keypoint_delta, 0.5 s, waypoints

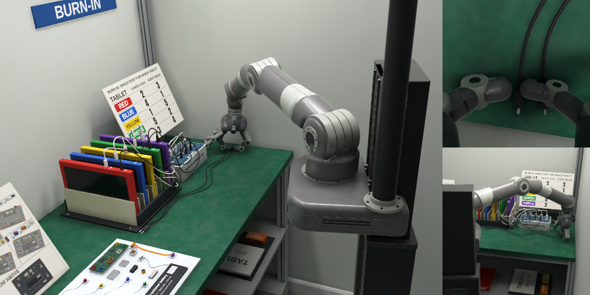R 0 849 1833, -10 99 5, -99 -10 10, 8, tips 0 -17 158, 30 125 157, 0 14 160, -30 125 157. Base. Camera 854, -2 41 91, 100 6 0

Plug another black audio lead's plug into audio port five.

R513500502505501500496500501t500500500m500501500r500499501 B500500500
